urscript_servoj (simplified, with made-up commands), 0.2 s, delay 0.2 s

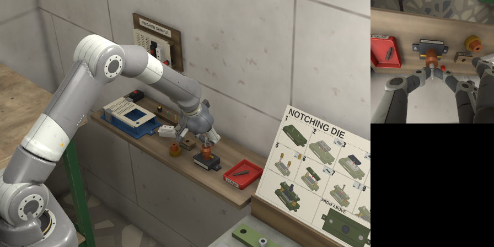R joints -11 44 5 92 -2 25 -102, 736 207 106, 35 18 -92, -29 95 8, 3, tips 0 -14 175, 30 94 176, 0 12 178, -30 95 177. Torso joints 879. Base. Camera -141 -1206 1350, 40 71 -58, 84 -53 -6
servoj([-0.1947, 0.7719, 0.0936, 1.6014, -0.0328, 0.4354, -1.7825])
rq_move(251)
set_thumb([0.000, -0.014, 0.175])
set_index([0.030, 0.094, 0.176])
set_middle([0.000, 0.012, 0.178])
set_ring([-0.030, 0.095, 0.177])
set_torso([0.879])
set_base([0.000, 0.000, 0.0000])

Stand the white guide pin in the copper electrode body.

servoj([-0.1942, 0.7821, 0.0947, 1.6007, -0.0315, 0.4252, -1.7796])
rq_move(242)
set_thumb([0.000, -0.017, 0.176])
set_middle([0.000, 0.015, 0.178])
set_ring([-0.030, 0.094, 0.177])
set_base([0.000, 0.000, 0.0001])
